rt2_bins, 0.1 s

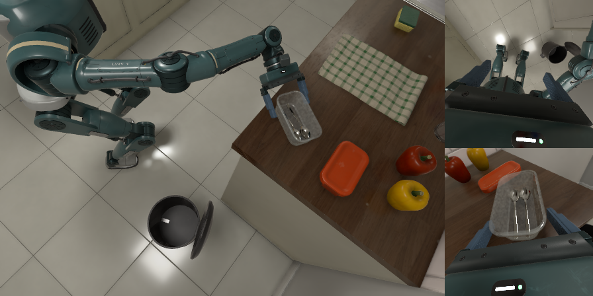R 686 -384 943, 22 -86 -46, -97 -24 -1, 110. L 351 -29 1201, 0 0 -100, 0 -100 0, 110. Camera 349 -708 1595, 15 33 -93, 97 -21 8

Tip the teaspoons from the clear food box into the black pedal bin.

0 128 127 127 128 128 128 0 128 128 128 128 128 128 0
